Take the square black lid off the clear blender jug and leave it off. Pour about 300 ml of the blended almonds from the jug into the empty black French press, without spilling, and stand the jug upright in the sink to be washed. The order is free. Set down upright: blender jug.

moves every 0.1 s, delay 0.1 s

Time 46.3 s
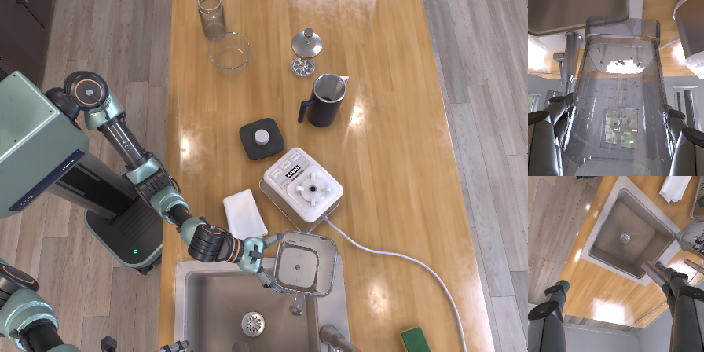C573 R442711209525597492579485559126t500425646i512574647m488574647e367695250 L514749263586547479523500597113t500569645i512441647m488438648e418767323

R496518502e499514501 L498515502e502517499
R496518502e499516500 L498516502e502518499
R496518502e499515500 L498515501e501517499
R496518502e499516500 L497516501e501517498
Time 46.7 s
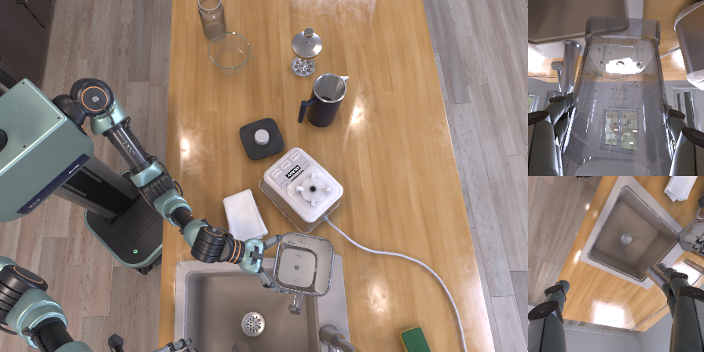C573 R442718209525597492579485559126t500425646i512574647m488574647e367701250 L515756263586547480523500597113t500569645i512441647m488438648e418773323

R496518502e499516500 L497516501e501517499
R496518502e499516500 L498515501e501517499
R496518502e498515501 L498515501e502517498
R496515502e496506502 L498512501t500460502i500535499m500530501e503516497
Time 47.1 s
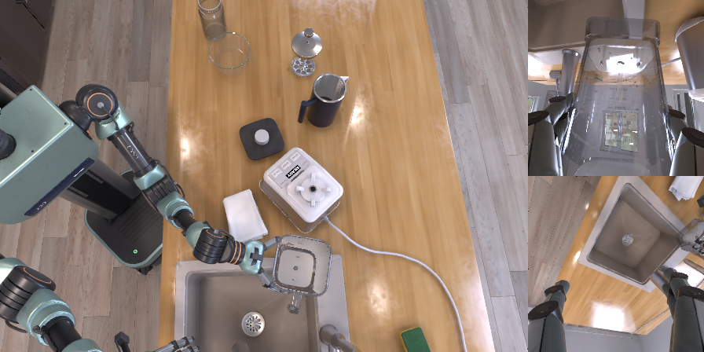C573 R442726209525597492579485559126t500425646i512574647m488574647e367709250 L514764263586547480523500597113t500569645i512441647m488438648e418781323

R496510502e495498503 L498507501e503512497
R495505502e497498502 L497503501e502507498
L497499501
R496500502
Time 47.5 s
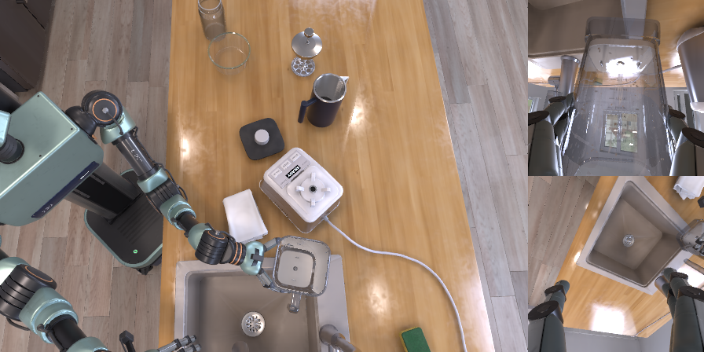C573 R442732209525597492579485559126t500425646i512574647m488574647e366711251 L514769263586547479523500597113t500569645i512441647m488438648e418788323

hold
hold
hold
L498497498499501500500
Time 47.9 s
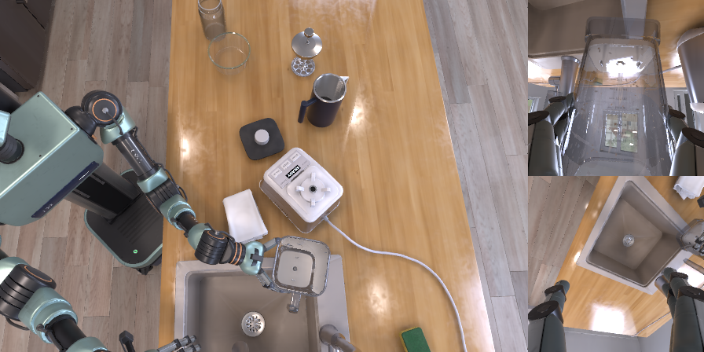C573 R442732209525597492579485559126t500425646i512574647m488574647e366710251 L514769263586546479523500597113t500569645i512441647m488438648e418787323

L497498493499503501500
L497499485498505501500
L497502479497506502500
L496507474497508503500
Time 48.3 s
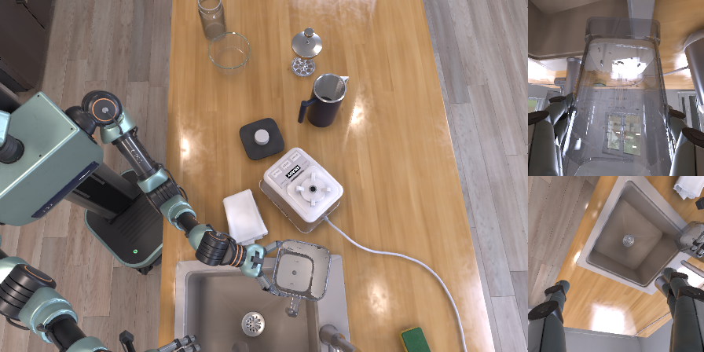C573 R442732209525597492579485559126t500425646i512574647m488574647e366710251 L514770260584548475527502596113t500569645i512441647m488438648e419786322

L495513471497509503500
L495518472497508502500
L495522475498506501500
L494527478499504500500
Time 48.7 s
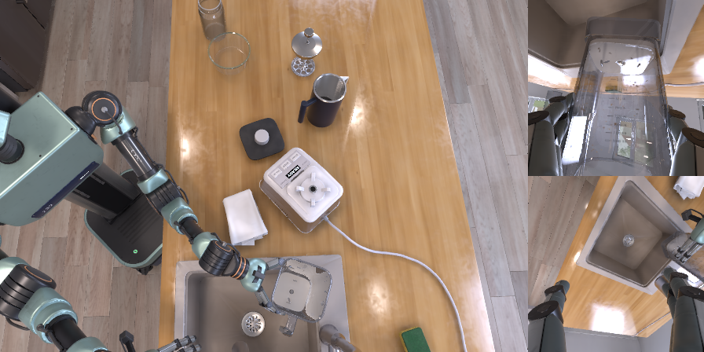C573 R442732209525597492579485559126t500425646i512574647m488574647e366710251 L513776247578551464538507592113t500569645i512441647m488438648e420784320

L493530480499503499500
L493532484500502499500
L493531487
L492532489501500499500
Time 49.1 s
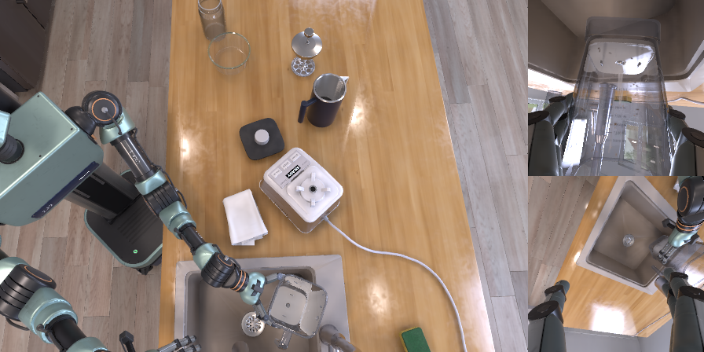C573 R442732209525597492579485559126t500425646i512574647m488574647e366710251 L511790238576551461542507591113t500569645i512441647m488438648e417785320

L492533491
L492535494502498499500
L493535498502496498500
L494531501502495498500
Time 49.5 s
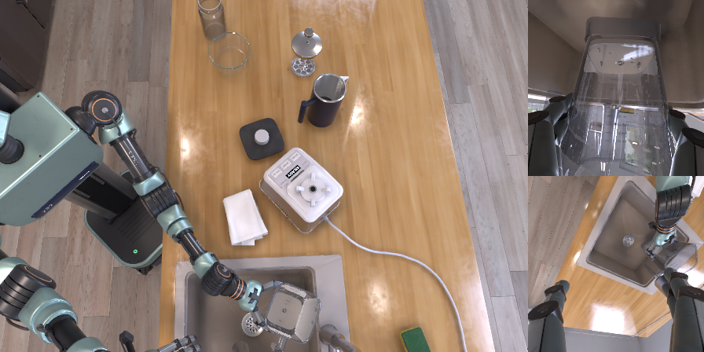C573 R442732209525597492579485559126t500425646i512574647m488574647e366710251 L508806233577552463541505591113t500569645i512441647m488438648e415785319

L496527504502494498500
L498523505502493498500
L499520506502494498500
L499515505
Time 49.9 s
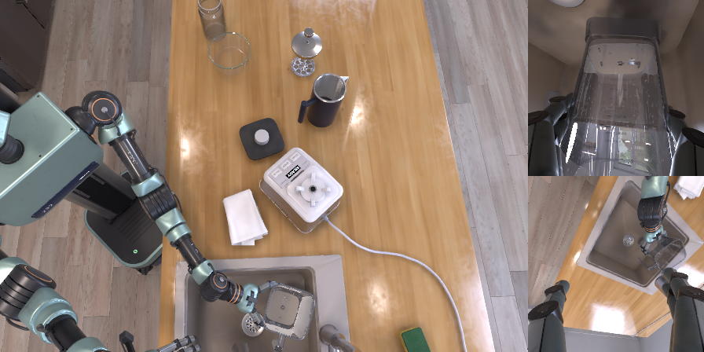C573 R442732209525597492579485559126t500425646i512574647m488574647e366710251 L508820234581551472532501595113t500569645i512441647m488438648e415783317

L499513504500499499500
L498509503
L498505502
L498502502
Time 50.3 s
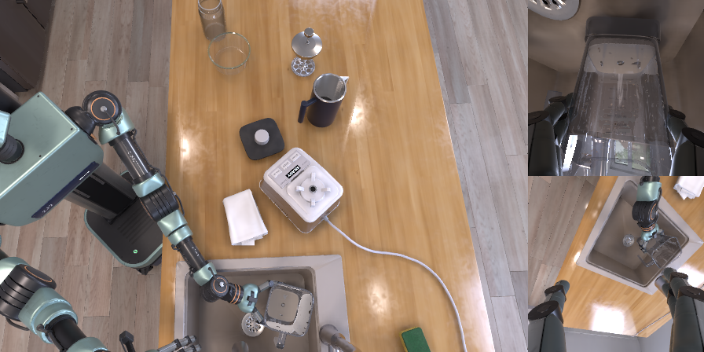C573 R442732209525597492579485559126t500425646i512574647m488574647e366710251 L508827235583551475529500596113t500569645i512441647m488438648e417780316

L498501503
hold
hold
Lt500461502
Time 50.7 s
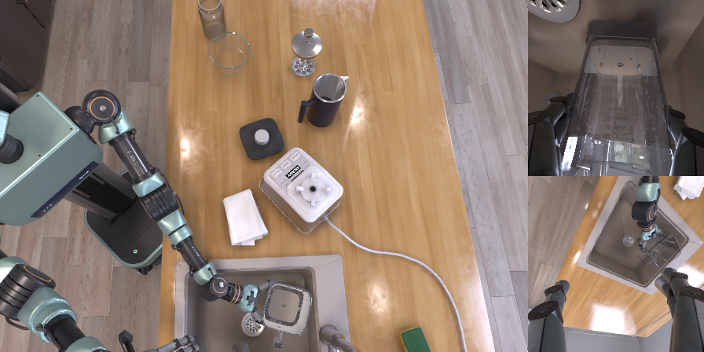C573 R442732209525597492579485559126t500425646i512574647m488574647e366710251 L508828235583550474529500596113t500569645i512441647m488438648e418779316

hold
L498501502t500471504i500527501m500523502
Lt500490502i500509501m500508501
Lt500501500i500499500m500499500
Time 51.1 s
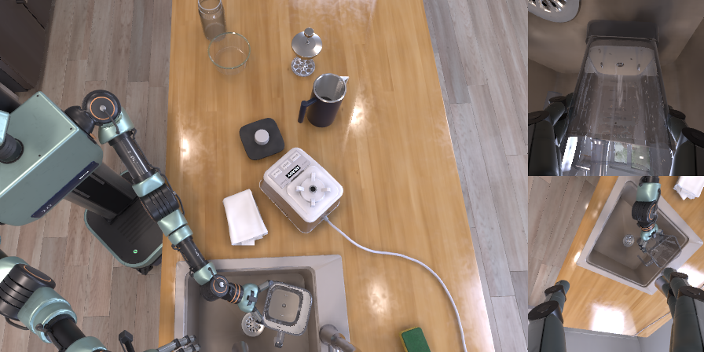C573 R442732209525597492579485559126t500425646i512574647m488574647e366710251 L508828235583550474529501596113t500570645i512441647m488438648e418779315

Lt500502500i500498500m500498500
L498500502t500502500i500497500m500497500
L498499502501499500500t500503500i500496500m500496500
Lt500505500i500486499m500487496
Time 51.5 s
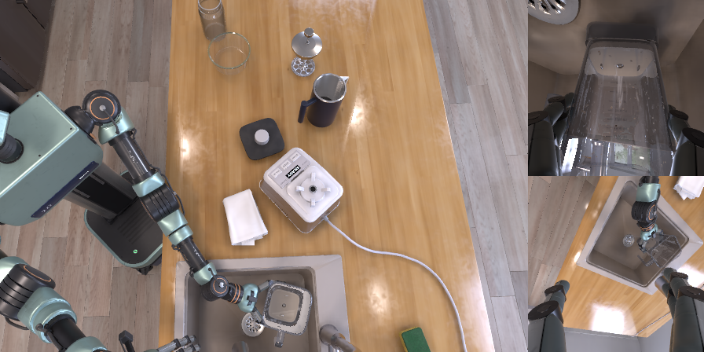C573 R442732209525597492579485559126t500425646i512574647m488574647e366710251 L508829235583550475529500596119t500573644i512438647m488436648e418779315

Lt500510497i500483497m500485495
Lt500509496m500489496
Lt500507496
Lt500501500
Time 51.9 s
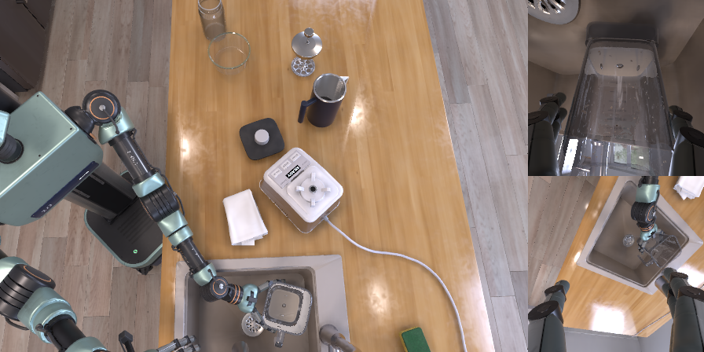C573 R442732209525597492579485559126t500425646i512574647m488574647e366710251 L508829235583550475529500596126t500582642i512423645m488422644e418777315

Lt500498501
hold
hold
Lt500502499i500496498m500496498
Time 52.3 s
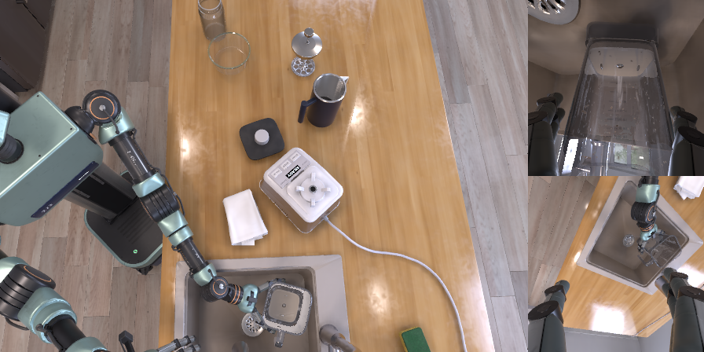C573 R442732209525597492579485559126t500425646i512574647m488574647e366710251 L508829235583550475529499596126t500582641i512421644m488421644e418777315

L495497503500501501500t500510493i500488492m500488492
L491496505500502502500i500489492
L487494506501503502500
L484493506501503502500
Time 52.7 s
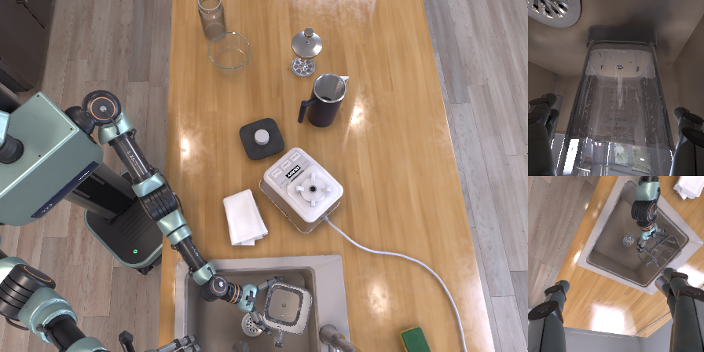C573 R442732209525597492579485559126t500425646i512574647m488574647e366710251 L506829236582552474530500595126t500589637i512413639m488413638e416782316

L486494505501502502500
L490496505500502502500
L494497503
hold
